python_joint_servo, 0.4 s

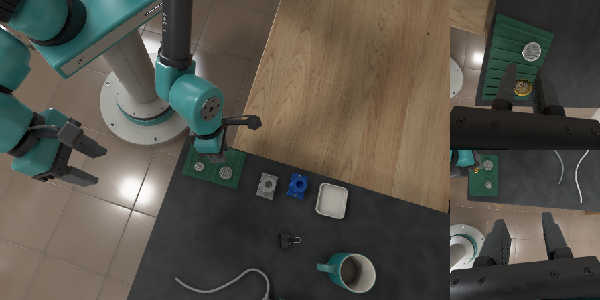R joints -7 12 113 -14 24 145, 599 -266 304, 54 26 -80, 68 -70 23, 44. L joints -26 51 105 -66 26 -54, 673 -53 75, 37 -5 -93, 63 -72 29, 24. Camera 841 -171 833, -21 17 -96, 65 76 -1
right.servo_j([-0.128, 0.205, 1.973, -0.252, 0.417, 2.527])
right.gripper.move(0.044)
left.servo_j([-0.461, 0.886, 1.826, -1.148, 0.459, -0.939])
left.gripper.move(0.024)

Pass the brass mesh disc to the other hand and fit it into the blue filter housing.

right.servo_j([-0.106, 0.298, 1.808, 0.009, 0.557, 2.473])
left.servo_j([-0.423, 0.824, 1.870, -1.104, 0.221, -0.833])
left.gripper.move(0.022)
